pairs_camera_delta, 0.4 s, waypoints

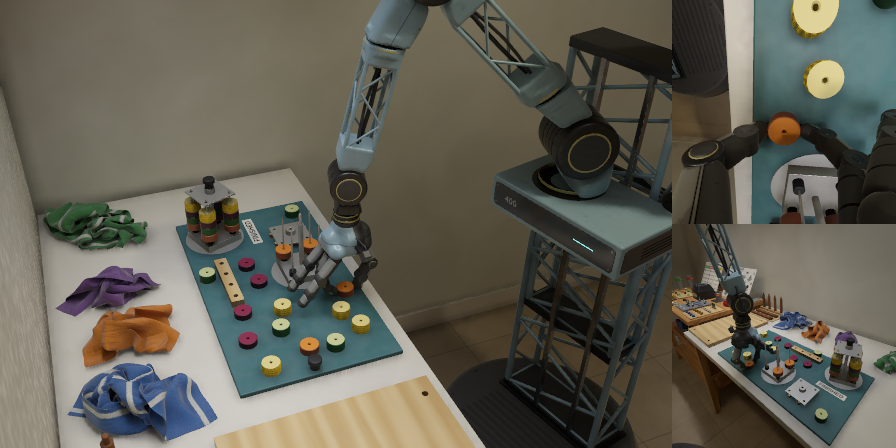R 21 141 1729, -1 84 54, -91 22 -35, 38, tips 0 -31 176, 30 118 163, 0 29 178, -30 119 162. Camera 1104, 0 -84 -55

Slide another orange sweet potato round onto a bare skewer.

position x=-10 y=-51 z=-20 rotation rx=+0.0 ry=-9.9 rz=-6.4 grip=-15 thumb thumb_x=+0 thumb_y=+6 thumb_z=-1 index index_x=+0 index_y=-12 index_z=+8 middle middle_x=+0 middle_y=-9 middle_z=-2 ring ring_x=+0 ring_y=-12 ring_z=+8
